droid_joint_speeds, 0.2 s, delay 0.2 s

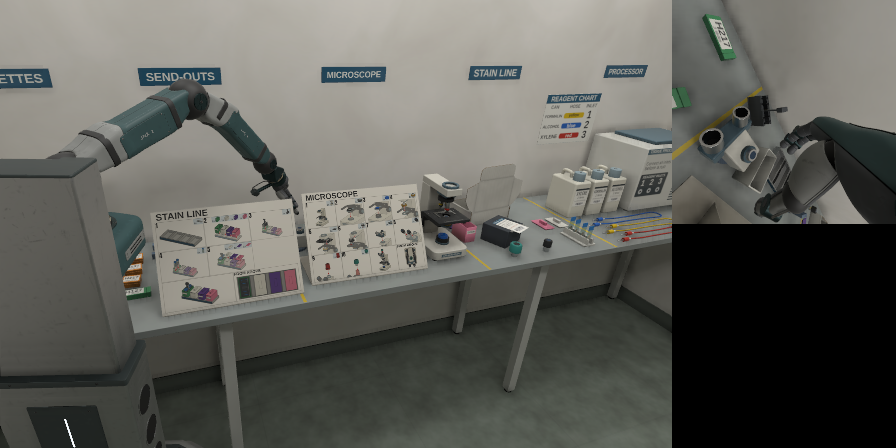R joints 36 63 73 4 -57, 630 -437 169, -9 -56 -83, 98 12 -18, 76, tips 15 2 124, 23 92 126, 6 92 125. Torso joints 756. Base. Camera -801 -483 796, 90 -7 -43, -6 -100 3

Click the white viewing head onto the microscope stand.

[-0.01, 0.15, -0.20, 0.05, 0.01, 0.21, 0.000, 0.000, 0.000, 0.000, 0.000, 0.000, 0.000, 0.000, 0.000, 0.000, 0.000, 0.000, 0.00]
